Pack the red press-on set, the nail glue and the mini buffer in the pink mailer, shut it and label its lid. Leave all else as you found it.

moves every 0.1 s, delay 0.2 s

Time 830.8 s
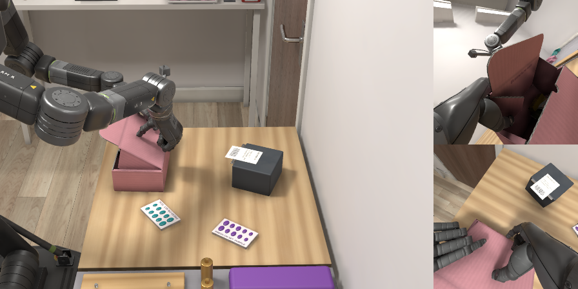C535 R454727581444578529582556507055t515499624i515594626m506544575r490540566l478539559e415658502 L450728599554565446463576553020t512479625i515432626m506457574r490460565l479461559e346706665

L497494507t502494499
L494494511t502494499
Rt499502500 L492493515t501495499
L491493519t501496499
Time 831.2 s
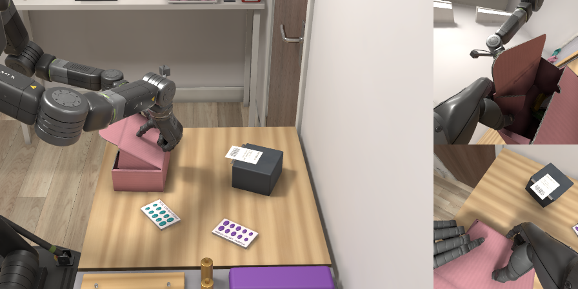C535 R455727581444578529582556507055t515499624i515594626m506544575r490540566l478539559e415658502 L450727602554565446463576553016t514475625i515432626m506457574r490460566l479461560e345705667

L491494523
L492494526t501499500
Rt500502500 L493495527t500502500
L495496526e493493513
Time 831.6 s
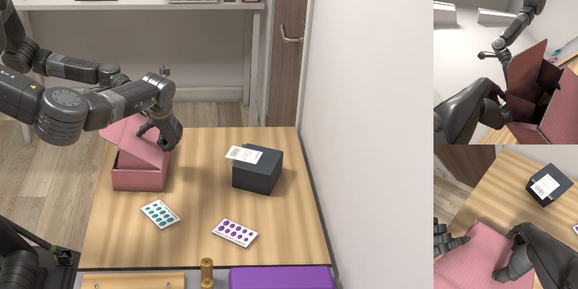C535 R454727581444578529582556507055t515499624i515594626m506544575r490540566l478539559e415658502 L447725609554564446463576553012t515471624i515432626m506457574r490460566l479461560e340703672

Rt500503500 L497496521
L498496515
L499497508
hold
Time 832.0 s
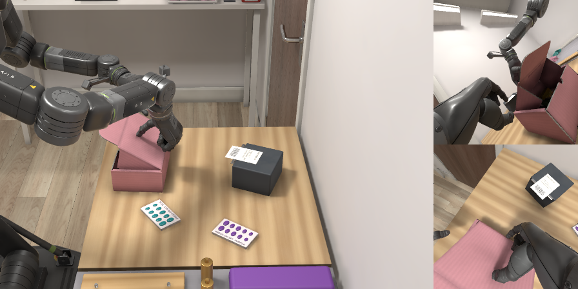C535 R454727581444578529582556507054t515499624i515594626m506544575r490540566l478539559e415658502 L445723620554564446463576553014t515473624i515432626m506457574r490460566l479461560e338701676

hold
hold
Rt500503501
hold
L499499498
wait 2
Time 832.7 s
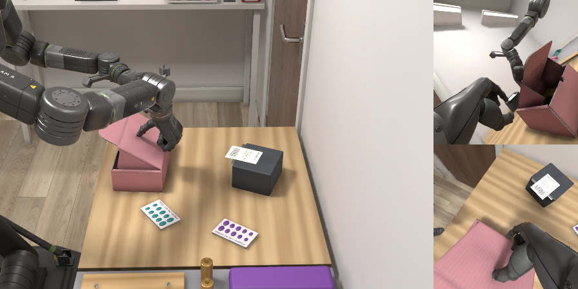C535 R454727581444578529582556507054t515500624i515594626m506544575r490540566l478539559e415658502 L445723621554564446463576553014t515473624i515432626m506457574r490460566l479461560e338701677

hold
R499499498500501500500 L496490495502500506500t500498501i500505500
R498499496500502500500t501502500 L493481490505500512500t500496501i500507500
R497500496500502497500 L490477488505500513500t500496500i500507499
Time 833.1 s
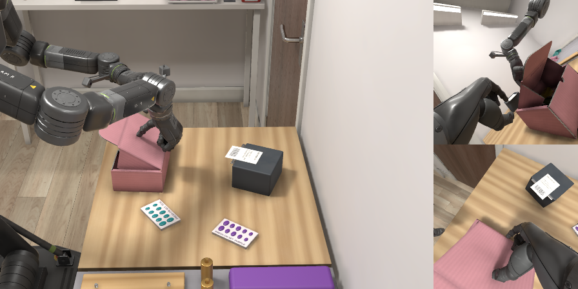C535 R454727581444578530582557506053t515501625i515594626m506544575r490540566l478539559e415658502 L444721619550568447459573555012t515473624i515435626m506457574r490460566l479461560e339699679

R496502497501501493500t500501500 L489478487503500512500t500494500i501507500
R495503499501500489500 L488480487500500511500t500494500i501506500e522463535
R494504499501499488500 L488483486499501511500i501505500e522466528
R494505498501500487500t498501500 L487487485499501511500t500495500i500507500e519473519
